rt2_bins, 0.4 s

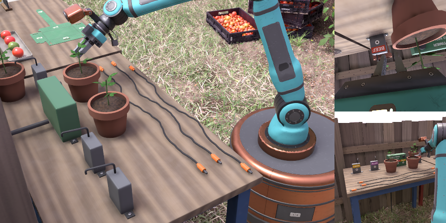R 801 -512 948, 81 -8 -58, 10 99 0, 22. Camera 1392 873 1661, -49 -66 -57, -79 61 -2

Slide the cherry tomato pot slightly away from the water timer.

0 136 130 123 127 124 127 203
